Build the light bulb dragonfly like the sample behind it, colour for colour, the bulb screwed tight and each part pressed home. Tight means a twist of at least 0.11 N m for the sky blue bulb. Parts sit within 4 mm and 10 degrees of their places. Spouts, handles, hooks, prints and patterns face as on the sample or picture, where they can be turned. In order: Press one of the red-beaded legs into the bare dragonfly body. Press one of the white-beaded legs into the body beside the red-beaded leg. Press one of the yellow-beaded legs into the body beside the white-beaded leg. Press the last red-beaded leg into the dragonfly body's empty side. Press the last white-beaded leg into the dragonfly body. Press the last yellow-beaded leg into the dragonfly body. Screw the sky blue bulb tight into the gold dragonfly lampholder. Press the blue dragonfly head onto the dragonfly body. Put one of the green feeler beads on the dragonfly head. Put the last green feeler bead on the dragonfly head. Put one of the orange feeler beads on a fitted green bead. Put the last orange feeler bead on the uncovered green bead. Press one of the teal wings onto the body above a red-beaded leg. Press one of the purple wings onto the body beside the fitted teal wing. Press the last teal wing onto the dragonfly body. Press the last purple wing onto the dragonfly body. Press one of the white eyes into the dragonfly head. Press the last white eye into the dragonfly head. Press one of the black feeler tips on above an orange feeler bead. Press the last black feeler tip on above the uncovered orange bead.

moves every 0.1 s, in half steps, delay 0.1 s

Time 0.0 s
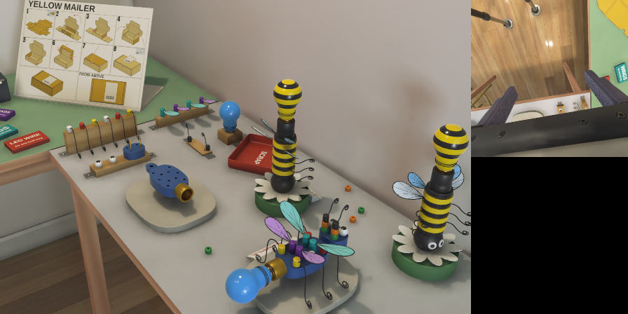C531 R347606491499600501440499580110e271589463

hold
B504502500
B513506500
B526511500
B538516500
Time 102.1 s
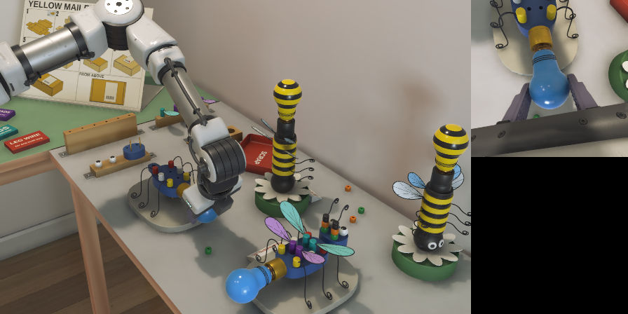C531 R485672480473585544579494560057e445585515

R493500499451500560500
R496498500464500546500
R496500502480502527511e512522488
R498500501493502512500
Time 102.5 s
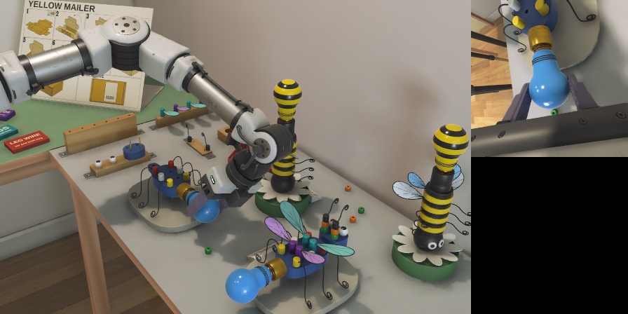C531 R484672479440578518572542556057e447595514

R499500503
R499500503500502500500
hold
hold
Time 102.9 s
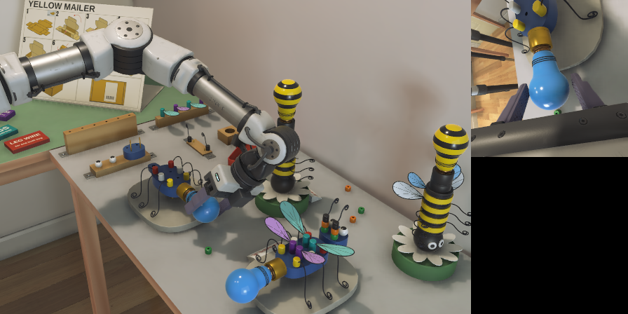C531 R484672480438576517571546554068e447595514

R500502500508500489500
R502502499518500478500
R503502501538500454500e487438501
R506504504555498433500
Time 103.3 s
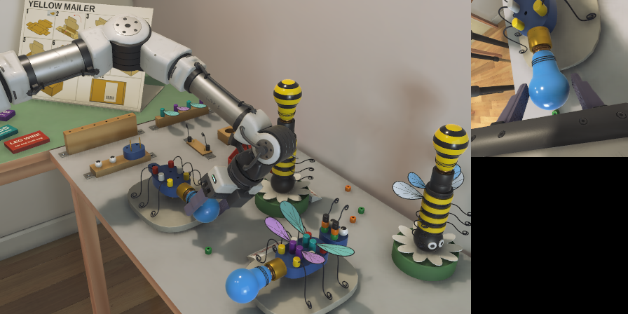C531 R484672480447581525575532557068e446589514

R507502506563500422500e494430483
R509500505566500419500e508456470
R509496505565500417500
R509494505565500417500
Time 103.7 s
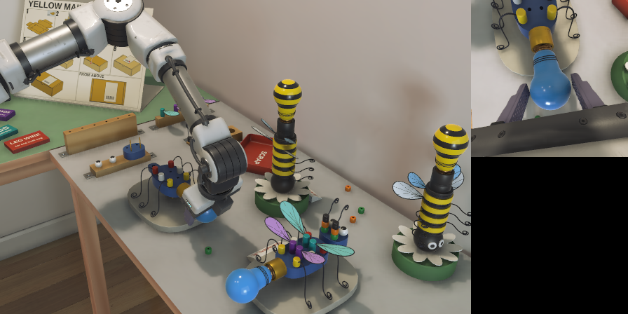C531 R486672481495578562573461556068e447578508

R510490507565500417500
R507490506560500421500e555530395
R505490502545500441500e543528412
R504490500528500465488e525524444
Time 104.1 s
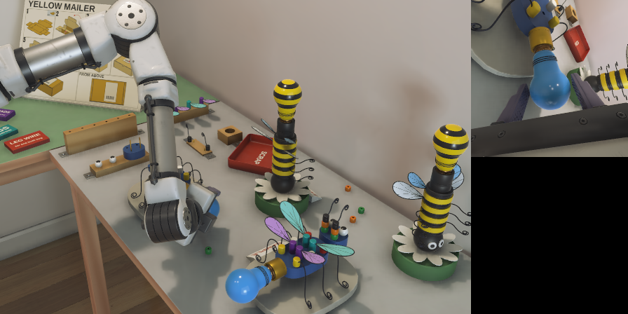C531 R487670482530537588535410526068e457582489

R501496502512500483500
hold
hold
hold
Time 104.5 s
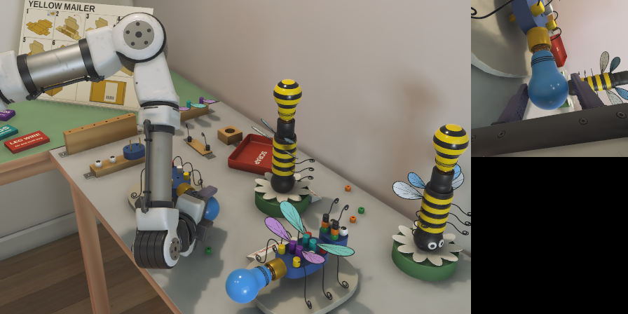C531 R488670482534527590524405519058e459584486

hold
R500498500500498500500
R499500498494498507500
R499502498488500517500
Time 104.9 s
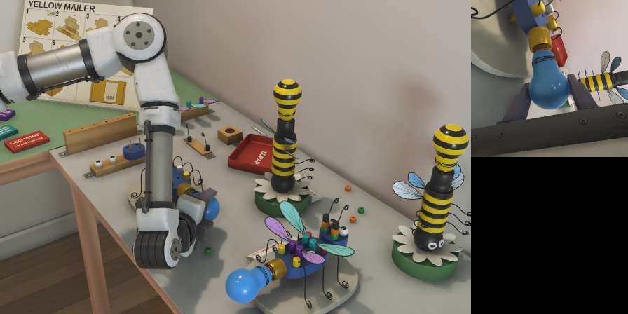C531 R488670482533528590526406520057e458584487

R496504497472500535500
R494508496457500553500
R493508494446500565500e450480596
R493508494444500570500
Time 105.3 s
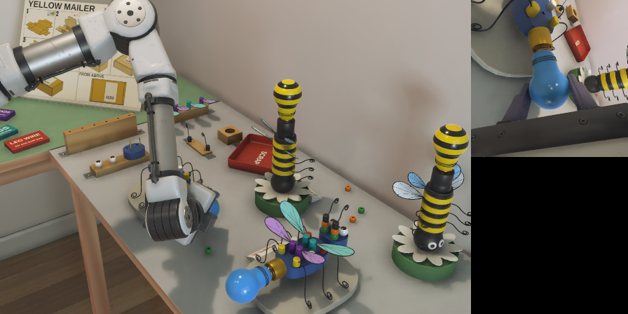C531 R487671481517560578556429543058e451578501

R493508494444500570500
R493506494444500570500
R493504494444500570500e481538544
R492502497444500568500e495540522
